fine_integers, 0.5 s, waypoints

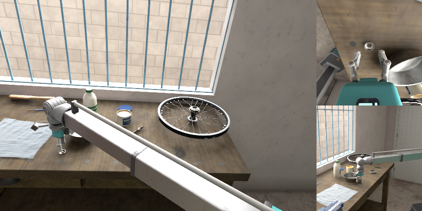R 1137 195 44, 0 1 -100, 81 -58 -1, 42. Camera 360 443 695, 59 -64 -49, -69 -71 9
113720,19478,4355,-27870,-14336,25,4181

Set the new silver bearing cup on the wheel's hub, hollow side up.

113776,19488,1340,-27870,-14336,24,4181
